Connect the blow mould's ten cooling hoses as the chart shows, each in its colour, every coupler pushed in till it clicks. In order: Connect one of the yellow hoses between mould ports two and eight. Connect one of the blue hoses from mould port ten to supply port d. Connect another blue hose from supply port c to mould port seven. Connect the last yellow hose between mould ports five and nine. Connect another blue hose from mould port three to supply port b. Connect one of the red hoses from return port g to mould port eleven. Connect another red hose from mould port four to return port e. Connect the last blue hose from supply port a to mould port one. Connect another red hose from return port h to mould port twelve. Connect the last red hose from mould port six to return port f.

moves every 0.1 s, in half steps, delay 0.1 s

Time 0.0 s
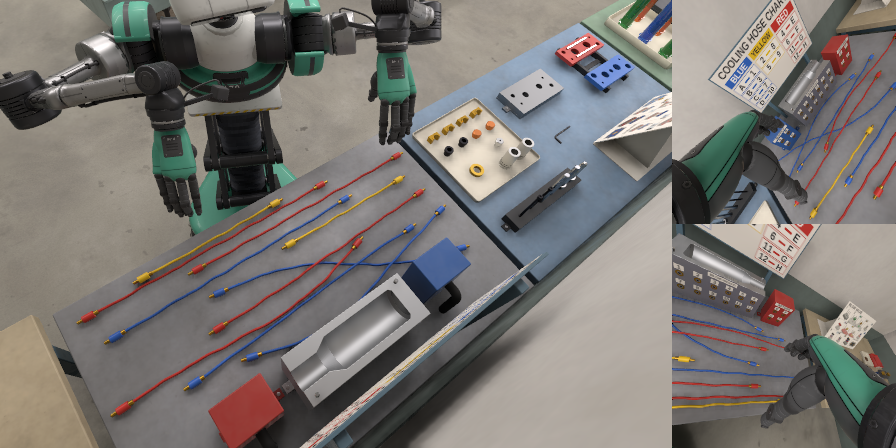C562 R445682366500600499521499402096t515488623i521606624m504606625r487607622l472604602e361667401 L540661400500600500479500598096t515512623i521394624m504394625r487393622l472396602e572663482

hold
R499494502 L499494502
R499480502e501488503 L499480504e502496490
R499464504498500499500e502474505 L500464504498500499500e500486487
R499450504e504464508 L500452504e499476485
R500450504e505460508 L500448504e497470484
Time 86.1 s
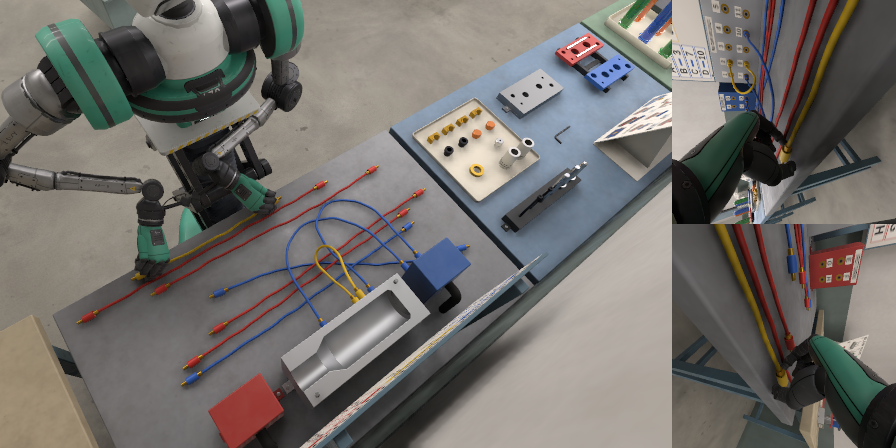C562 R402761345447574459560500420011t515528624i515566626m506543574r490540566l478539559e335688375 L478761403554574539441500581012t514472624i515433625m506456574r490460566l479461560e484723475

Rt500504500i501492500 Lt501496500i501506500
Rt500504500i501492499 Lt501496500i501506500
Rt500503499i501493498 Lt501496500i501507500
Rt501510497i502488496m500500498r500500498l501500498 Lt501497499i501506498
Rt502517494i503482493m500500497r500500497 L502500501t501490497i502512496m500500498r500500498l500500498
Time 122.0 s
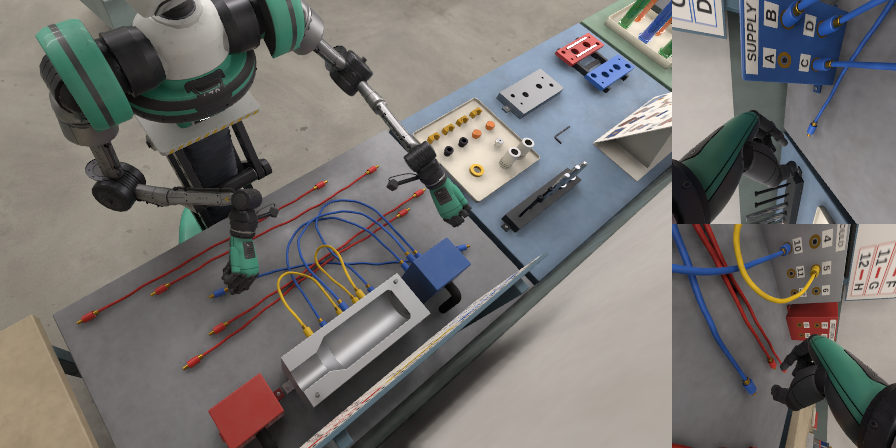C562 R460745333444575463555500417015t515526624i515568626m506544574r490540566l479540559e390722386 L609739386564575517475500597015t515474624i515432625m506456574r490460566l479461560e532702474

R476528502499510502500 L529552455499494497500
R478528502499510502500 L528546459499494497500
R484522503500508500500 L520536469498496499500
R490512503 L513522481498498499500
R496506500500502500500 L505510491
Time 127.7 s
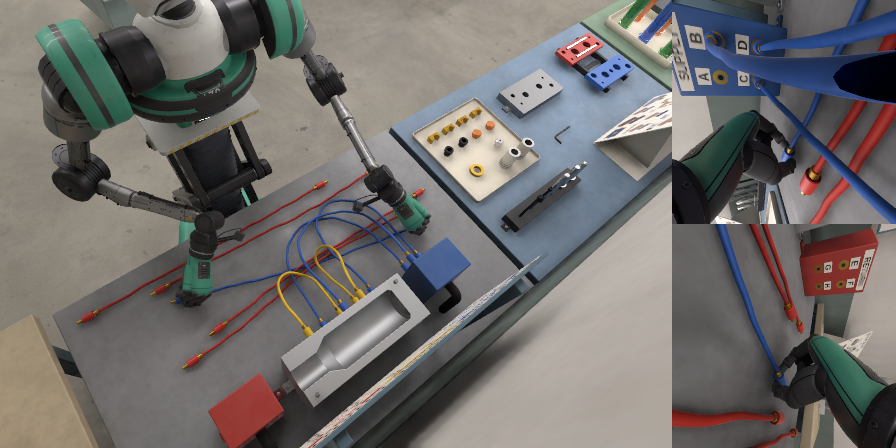C562 R431760328439575473540500408009t516530624i516563626m507545562r490542556l478542551e369719390 L590761391561574527460500592010t516471624i516437626m507455562r490459556l478459551e516714476

Rr500498506l500499504 Li500496500m500502506r500501504l501501505
Rm500500506l501498506 Lt499502500i499498500m500502508r499499505
R500498500l501498503 L500498500m500502508r500501505
R500490500m499501503r500500502l500499502 L498490499m500500503r500500504l500500502
R500480500r500500502l500500502 L500480500m499500502r500501503l500500502
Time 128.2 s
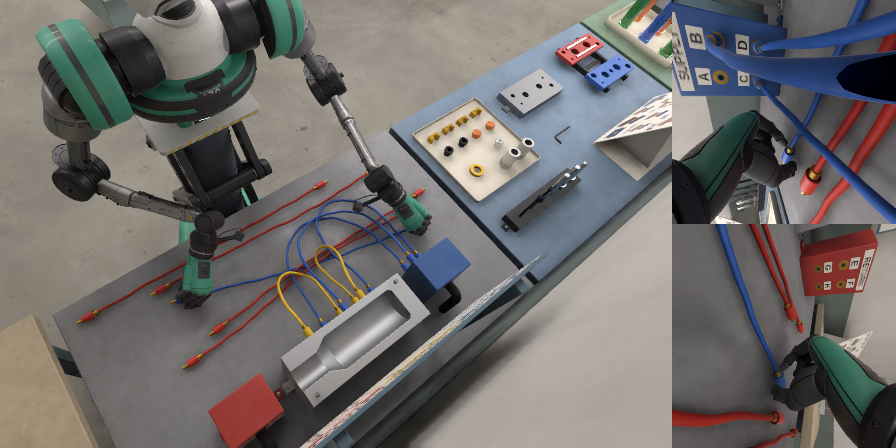C562 R431760328439575473540500408015t515526624i516567626m507545570r490540562l478540557e369719390 L590761391561574527460500592014t515474624i515432625m507457571r490460563l479460556e516714476

R503462499m500500502 L500462504m499500502r500500502
R508444495500498500500r500500502 L499442508500498500500r500500502l500500502
R515428488500494500500r500500502 L501424515500496500500
R523418485500492500500m500500501l501499501e516500469 L502412522500494500500m500499501
R528416481500490500500 L503410531500492500500m500499501
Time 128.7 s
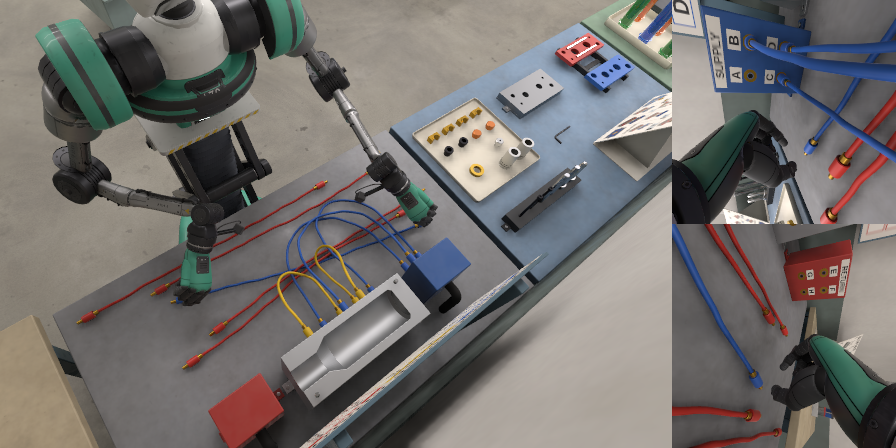C562 R433746326440575472543500410015t515526624i516568626m507545572r490540565l478540559e370719388 L590747393561574528458500591015t515474624i515432626m506457573r490460566l478460559e518712479

R536426477500486500500m500499501 L503418537500490500500l501501501
R546452468500482500500m500499501 L505446551502488501500
R557484461500478500500 L505476562502486501500
R560516460500476500500m500500501 L508508565500484500500
R556538463500476500500 L508534560500484500500
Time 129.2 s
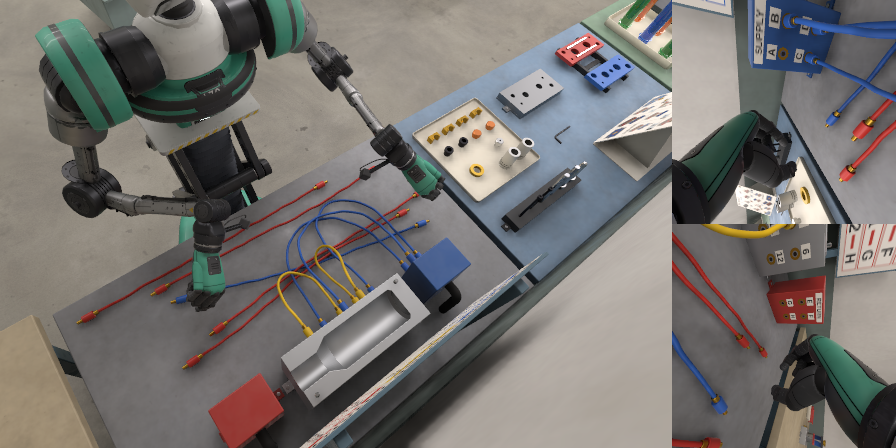C562 R445734318445575463556500417015t515526624i516568626m506544574r490540566l479539560e378719379 L591733406558574534449500586015t515474624i515432626m506457574r490460566l479461560e520709486

R543554471500482500500 L505552549502488501500
R529560479500488500500 L503562533502492501500
R519562488499492497500 L502562522501494498500
R514556490 L501560515
R508544495501496498500 L500544511
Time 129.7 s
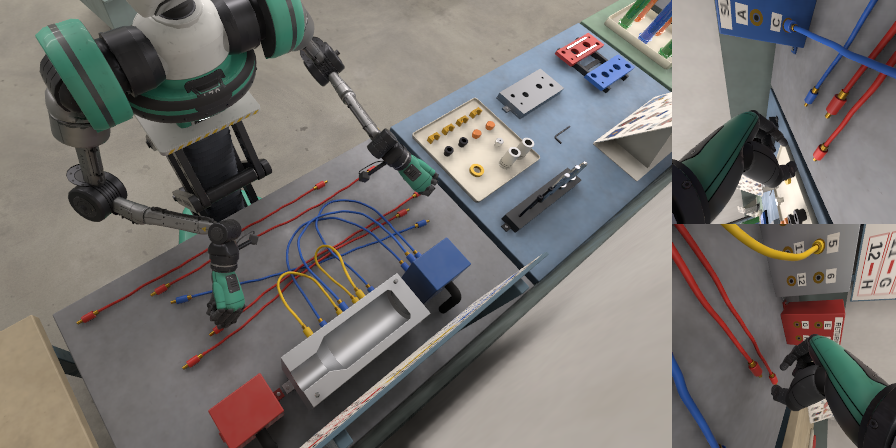C562 R454748312449574456566500425015t515526624i516568626m507544574r490540566l479539560e381719377 L592748416555574539442500582015t515475624i515432626m506457574r490460566l479461560e513710492

R506528496500498500500 L500530506500500500500
hold
L500504500
hold
hold
R499506502 L496508500500498500500
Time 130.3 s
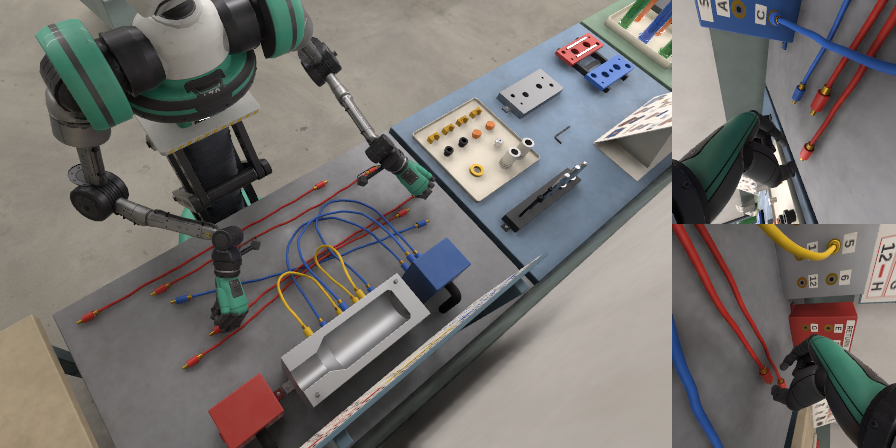C562 R456753311450574456566500425015t515526624i516568626m507544574r490540566l479539560e382719377 L592753417555574539442500581015t515475624i515432626m506457574r490460566l479461560e511711493

R499514502 L494518500
R502518501 L491526501499498502500
R502520501 L493528502497498501500
R502520501 L496528500e497504497
R499520502 L498522499e500502496
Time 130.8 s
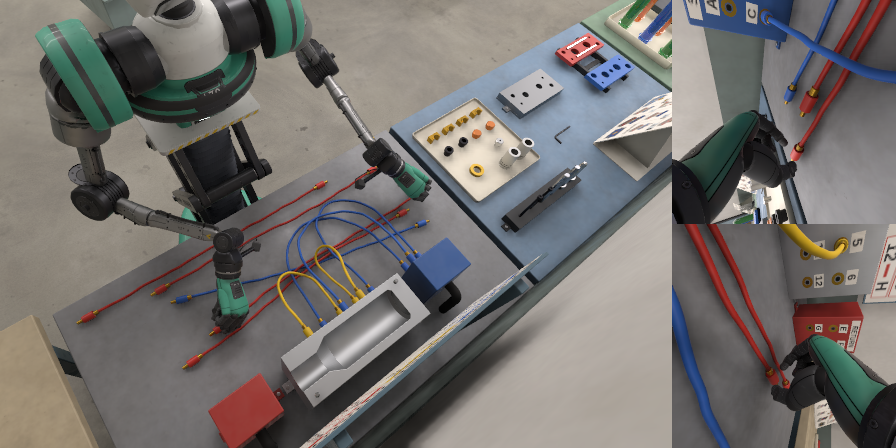C562 R456756311450574456566500425015t515526624i516568626m507544574r490540566l479539560e382719378 L590758417554575540441500580015t515475624i515432626m506457574r490460566l479461560e509712492

R500518500 L500516500e500502496
R500512500 L500512500e500502496
R500508500 L500508500
Ri499500500
hold
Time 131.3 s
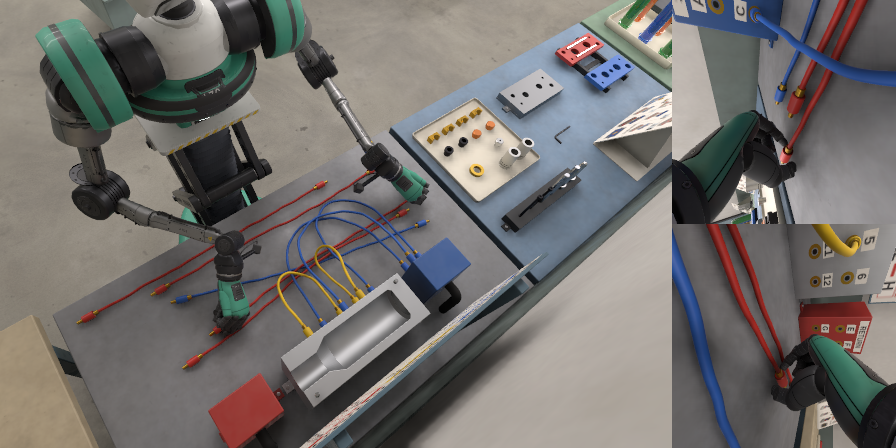C562 R456760312450574455566500425015t515526624i515567626m507544574r490540566l479539560e383719378 L590762417554575539441500580015t514475624i515432626m506457574r490460566l479461560e509713491

Lt501500501
Rt500502500i500496500 Lt501498501i500503500
R498500499t501504500i501494500 L500500500t501496500i500506500
Lt501494500
Rt500504500i501493499 Lt502494500i501506500
Rt500503500i501493499 Lt501495500i501507500
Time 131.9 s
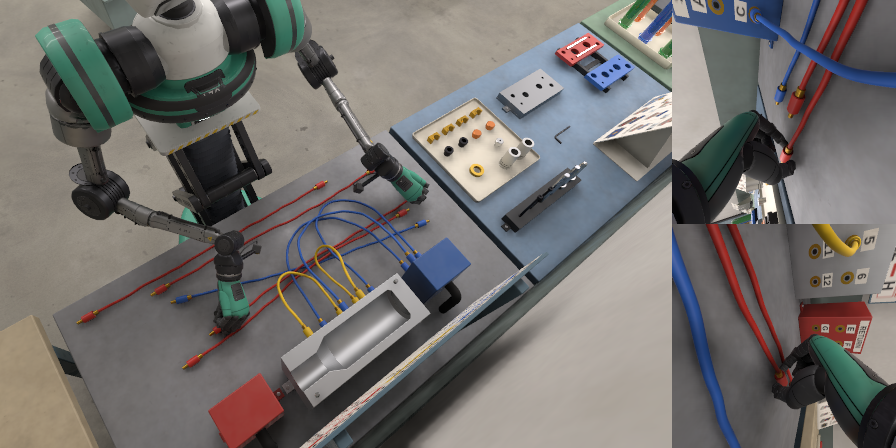C562 R456760312450574455566500425009t515530624i515563626m507544574r490540566l479539560e382719378 L590762417554575539441500580009t514471624i515436626m506457574r490460566l479461560e509713491

Rt500503500i501494500 Lt501495500i501507500
Rt500502499i500497499 Lt501499499i501503499
Rt501509498i502491497m500500498r500501498l500500498 Lt501492498i501509497m500500499r500500499l500500499
Rt502515495i503485494m500500497r500500497 Lt502486495i503515494m500500497r500500497l500500497
R499500502t502517494i503483493l501500497 L499500502t502481494i503519493l501500497
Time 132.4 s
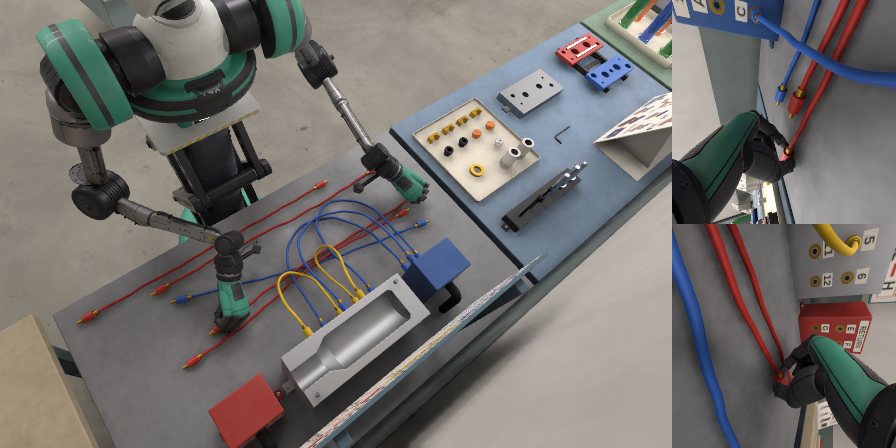C562 R456760312450574455566500425006t515531624i516560625m507544573r490540565l479539559e382719378 L590762417554575539441500580005t514468624i515440626m506456574r490460566l479461559e509713491

R499494504t502517494i503482493m500500497r500500497 L499492502m500500497r500500497
R498486506m500500497r500500497l501501497 L497482503m500500497r500500497l501499497
R495472509t501511497i502488496m500500497 L493464508t501487496i502513496m500500497
R490462515t500507499i501492498m500500497r500500497l500500498e484496498 L486454514t501492498i501508498m500500497r500500497
R477456532500504500500m500500497l500500498e477496504 L477450528502498501500m500500497r500500497l500500498
